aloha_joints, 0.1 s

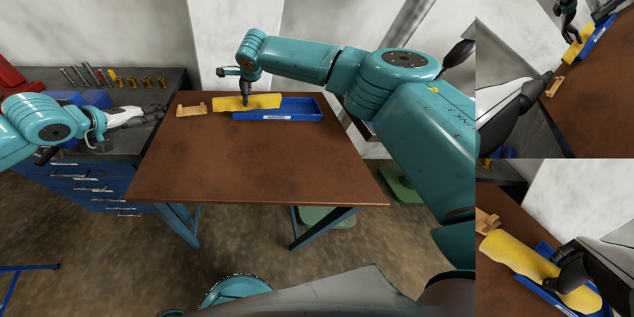R joints 106 19 -95 63 60 -70 66, 718 -159 939, 2 -1 -100, 96 -27 2, 22, tips 14 24 125, 25 60 126, 3 62 126. L joints 84 55 -72 111 60 -49 28, 588 177 935, 21 -13 -97, -82 52 -25, 29, tips 55 -104 74, 27 -143 97, 5 -153 102. Torso joints 222. Base. Camera 180 -16 1269, 62 -13 -78, -20 -98 0
[1.471, 0.968, -1.255, 1.932, 1.049, -0.864, 0.489, 0.30, 0.055, -0.104, 0.074, 0.027, -0.143, 0.097, 0.005, -0.153, 0.102, 1.846, 0.335, -1.656, 1.095, 1.055, -1.230, 1.145, 0.23, 0.014, 0.024, 0.125, 0.025, 0.060, 0.126, 0.003, 0.062, 0.126, 0.222, 0.000, 0.000, 0.000]

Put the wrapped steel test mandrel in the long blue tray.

[1.471, 0.969, -1.256, 1.934, 1.048, -0.864, 0.490, 0.30, 0.055, -0.104, 0.074, 0.026, -0.143, 0.097, 0.005, -0.153, 0.102, 1.842, 0.427, -1.651, 1.072, 1.064, -1.169, 1.053, 0.07, 0.018, 0.059, 0.112, 0.020, 0.040, 0.117, 0.004, 0.050, 0.121, 0.222, 0.000, 0.000, 0.000]
